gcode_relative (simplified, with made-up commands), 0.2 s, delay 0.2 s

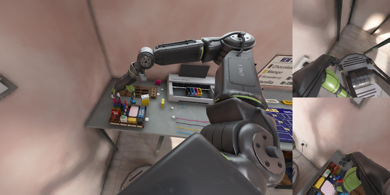R 421 -132 1052, -4 3 -100, 50 87 1, 55, tips 15 12 124, 24 81 126, 7 82 125, -10 40 66, -21 39 60. L 109 187 631, -40 -54 -74, -85 -8 52, 96, tips 15 12 123, 21 -106 124, 4 -106 125, -13 -107 122, -28 -104 102. Base. Head -33 48. Camera 87 -43 1419, 57 -36 -74, -54 -84 0

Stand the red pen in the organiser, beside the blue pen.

M2
